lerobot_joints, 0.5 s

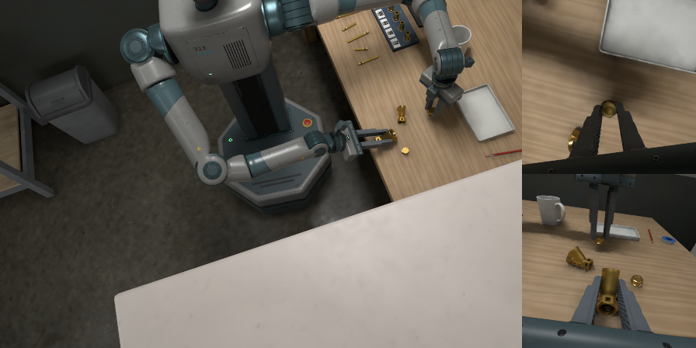R joints 59 -13 -101 84 45 -19 17, 365 455 30, -9 91 -41, 100 9 -1, 29. L joints -42 63 47 116 75 -99 125, 310 625 48, 1 -4 -100, 88 48 -1, 26. Torso joints 710. Camera 1033 223 1446, -40 -13 -91, 14 97 -20
{"right_j1.pos": 59.0, "right_j2.pos": -12.6, "right_j3.pos": -100.6, "right_j4.pos": 83.7, "right_j5.pos": 44.9, "right_j6.pos": -19.0, "right_j7.pos": 17.0, "right_grip.pos": 23, "left_j1.pos": -42.2, "left_j2.pos": 63.1, "left_j3.pos": 46.7, "left_j4.pos": 116.1, "left_j5.pos": 74.6, "left_j6.pos": -98.9, "left_j7.pos": 124.5, "left_grip.pos": 20, "t1.pos": 710.4}

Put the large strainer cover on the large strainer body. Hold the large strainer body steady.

{"right_j1.pos": 59.0, "right_j2.pos": -12.7, "right_j3.pos": -100.5, "right_j4.pos": 83.8, "right_j5.pos": 44.9, "right_j6.pos": -19.1, "right_j7.pos": 17.0, "right_grip.pos": 0, "left_j1.pos": -39.7, "left_j2.pos": 65.7, "left_j3.pos": 50.2, "left_j4.pos": 106.7, "left_j5.pos": 103.0, "left_j6.pos": -99.4, "left_j7.pos": 139.5, "left_grip.pos": 0, "t1.pos": 709.7}
